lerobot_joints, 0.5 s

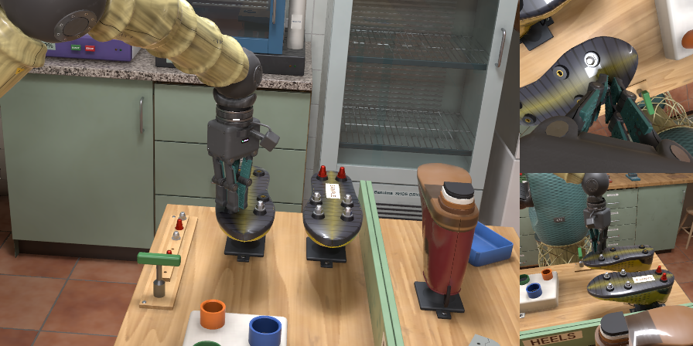R joints 137 6 56 102 -44 -62 112, 623 154 176, 0 0 -100, -68 -74 0, 8. Torso joints 474. Camera 686 -1071 763, -1 92 -40, 100 3 5
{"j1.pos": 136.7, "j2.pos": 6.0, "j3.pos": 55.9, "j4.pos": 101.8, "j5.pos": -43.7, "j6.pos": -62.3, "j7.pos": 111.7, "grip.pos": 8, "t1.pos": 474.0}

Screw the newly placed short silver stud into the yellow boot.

{"j1.pos": 142.0, "j2.pos": 2.0, "j3.pos": 49.8, "j4.pos": 101.8, "j5.pos": -35.3, "j6.pos": -57.7, "j7.pos": 138.6, "grip.pos": 5, "t1.pos": 474.9}
